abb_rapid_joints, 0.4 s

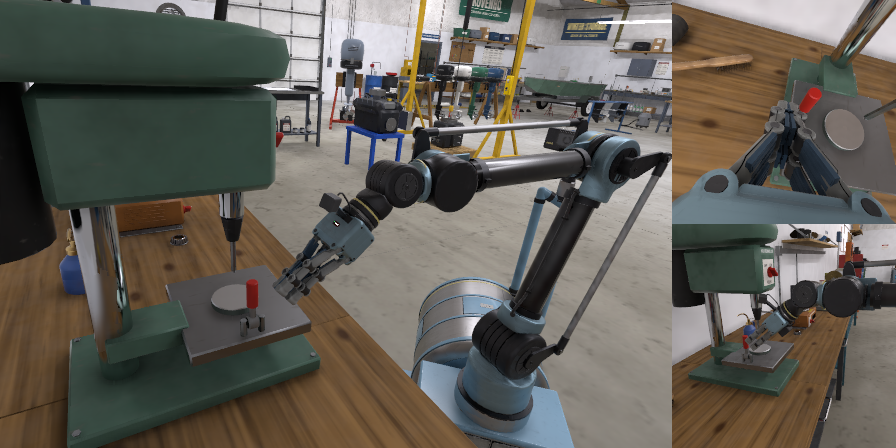R joints 51 -15 92 9 40 -10, 656 -457 214, 54 -53 -65, -70 -71 0, 0. Camera 1199 -258 577, -90 -21 -39, -26 96 7
MoveAbsJ [51.4,-15.0,92.2,8.5,40.4,-10.1], vmax, fine, tool0;
g_MoveTo 0.0;

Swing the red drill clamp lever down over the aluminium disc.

MoveAbsJ [50.8,-13.3,92.5,7.9,40.4,-9.3], vmax, fine, tool0;
